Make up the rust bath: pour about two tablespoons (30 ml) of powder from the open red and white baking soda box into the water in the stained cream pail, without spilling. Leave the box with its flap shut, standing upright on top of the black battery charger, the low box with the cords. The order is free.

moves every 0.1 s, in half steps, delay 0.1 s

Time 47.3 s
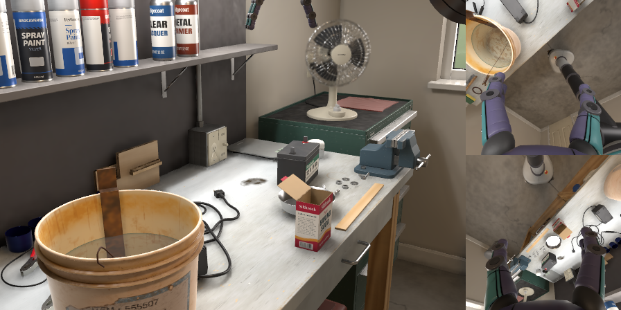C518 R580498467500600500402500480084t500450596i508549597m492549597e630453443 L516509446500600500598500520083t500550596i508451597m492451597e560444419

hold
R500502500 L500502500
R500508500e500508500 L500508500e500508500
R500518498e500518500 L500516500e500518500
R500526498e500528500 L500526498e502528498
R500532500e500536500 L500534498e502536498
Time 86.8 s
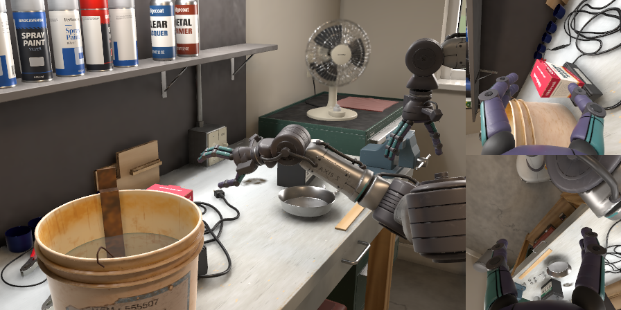C518 R580568467500600500402500480084t500450596i508549597m492549597e630523443 L489580480417541538549586515059t500536596i508465597m492465597e569585441

L510490497t500510500i500490500m500490500e502506498
Lt500511500i500489500m500489500
Lt500509500i500491500m500491500
hold
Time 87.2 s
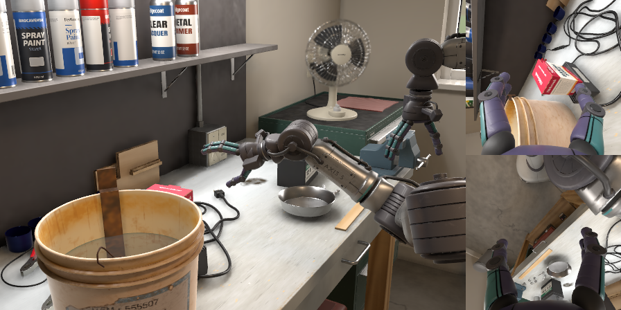C518 R580568467500600500402500480084t500450596i508549597m492549597e630523443 L491578480417541538549586515081t500547596i508454597m492454597e570587441

Lm500498500
hold
hold
L498500498
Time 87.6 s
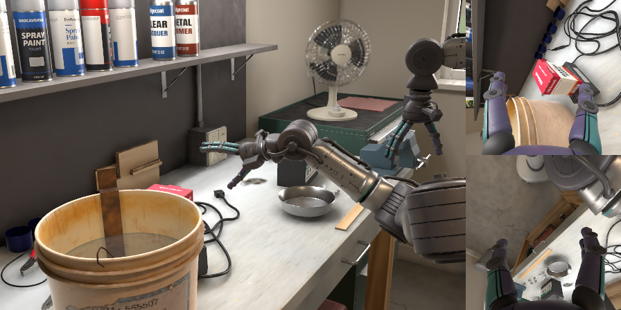C518 R580568467500600500402500480084t500450596i508549597m492549597e630523443 L491578480417541538549586515083t500550596i508450597m492451597e570587441

hold
hold
hold
hold
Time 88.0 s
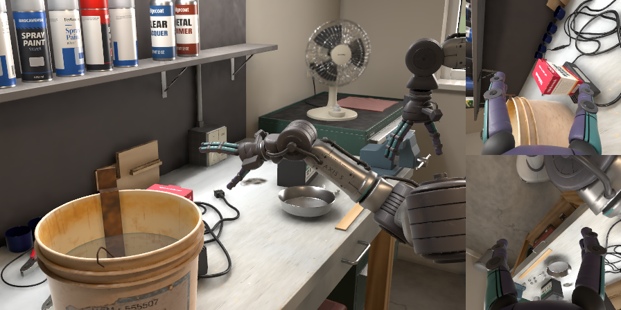C518 R580568467500600500402500480084t500450596i508549597m492549597e630523443 L490578479417541538549586515083t500550596i508450597m492451597e569587441

hold
hold
hold
hold
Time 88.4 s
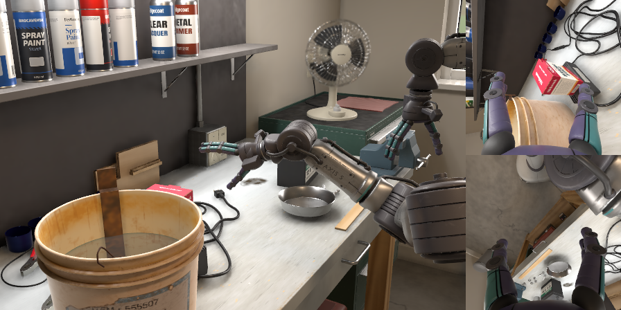C518 R580568467500600500402500480084t500450596i508549597m492549597e630523443 L490578479417541538549586515083t500550596i508450597m492451597e569587441

hold
hold
hold
hold
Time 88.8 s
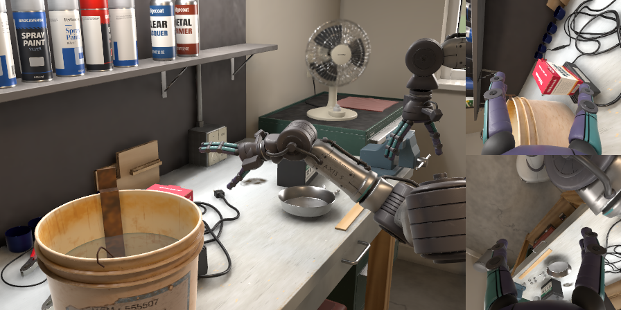C518 R580568467500600500402500480084t500450596i508549597m492549597e630523443 L490578479417541538549586515083t500550596i508450597m492451597e569587441

hold
hold
hold
hold
hold
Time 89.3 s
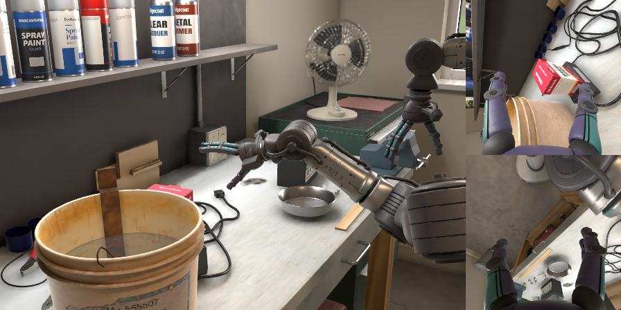C518 R580568467500600500402500480084t500450596i508549597m492549597e630523443 L490578479417541538549586515083t500550596i508450597m492451597e569587441

hold
hold
hold
hold
hold
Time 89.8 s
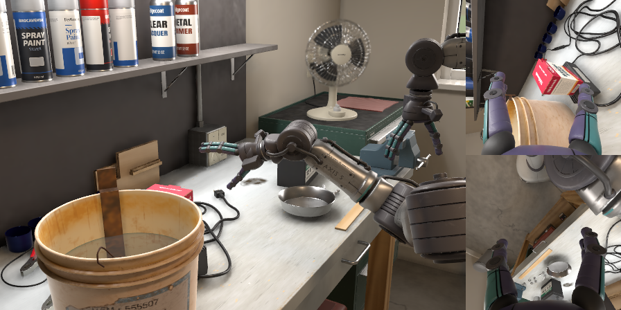C518 R580568467500600500402500480084t500450596i508549597m492549597e630523443 L490578479417541538549586515083t500550596i508450597m492451597e569587441

hold
hold
hold
hold
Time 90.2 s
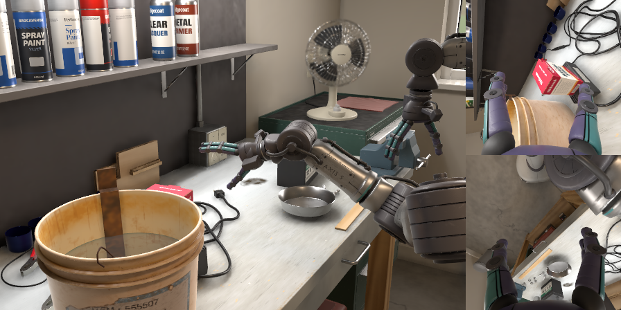C518 R580568467500600500402500480084t500450596i508549597m492549597e630523443 L490578479417541538549586515083t500550596i508450597m492451597e569587441

done
